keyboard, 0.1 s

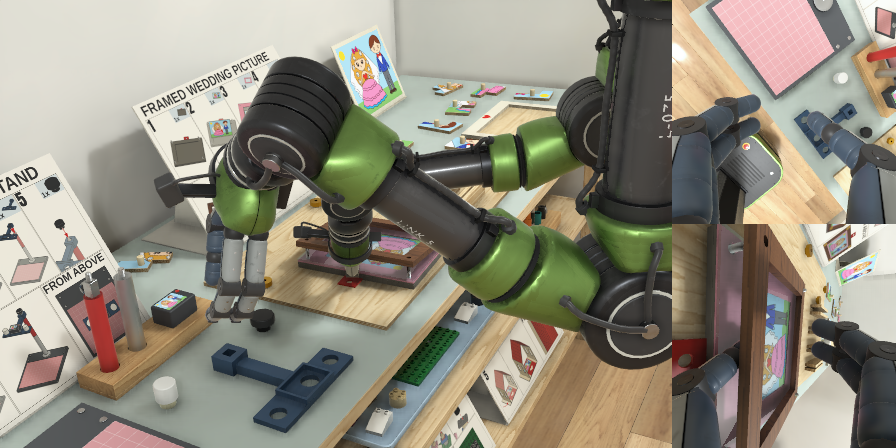R -19 616 1218, 3 45 89, 7 -89 44, 48, tips 0 -32 145, 12 33 146, -12 33 146. L -146 413 718, -34 94 6, -30 -17 94, 42, tips 0 30 146, 12 -29 147, -12 -29 147. Base. Camera 684, -3 44 90, 100 8 0

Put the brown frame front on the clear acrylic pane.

R> a2 s3 x1
